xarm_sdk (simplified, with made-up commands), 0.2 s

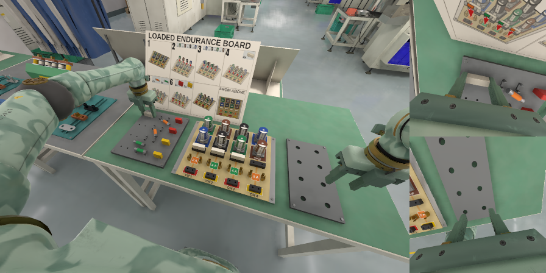R 418 -284 103, 0 0 -100, 0 -100 0, 49. L 589 438 20, 0 0 -100, 1 -100 0, 47. Base. Head 17 50. Camera 145 23 496, 62 19 -76, 29 -96 0
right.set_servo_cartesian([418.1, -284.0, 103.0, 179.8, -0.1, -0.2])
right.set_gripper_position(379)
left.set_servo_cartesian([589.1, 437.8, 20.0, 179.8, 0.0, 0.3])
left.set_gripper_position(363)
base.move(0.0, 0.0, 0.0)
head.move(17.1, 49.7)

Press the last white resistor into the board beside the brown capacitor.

right.set_servo_cartesian([418.1, -284.2, 102.9, 179.8, -0.1, -0.2])
left.set_servo_cartesian([588.6, 437.5, 19.5, 179.8, 0.0, 0.3])
left.set_gripper_position(286)
base.move(0.0, -0.2, 0.0)
